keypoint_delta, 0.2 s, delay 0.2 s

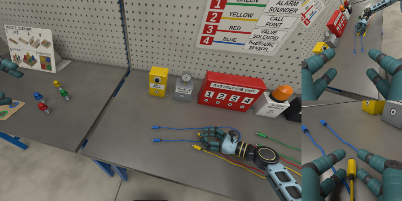R 258 567 287, -72 36 60, 64 0 77, 16, tips 19 -17 131, 19 15 131, -19 15 131, -19 -18 131. L -307 178 209, 87 46 18, 0 36 -93, 51, tips 19 33 131, 19 -33 131, -19 -33 131, -19 33 131. Base. Head 0 48. Camera 1457, 0 74 67, 100 0 0

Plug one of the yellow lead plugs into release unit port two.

R500500500508500511492500491t500506500i500492500m500498500r500504499 L500500500500502496500498504t500500500i500500500m500500500r500500500 B500500500
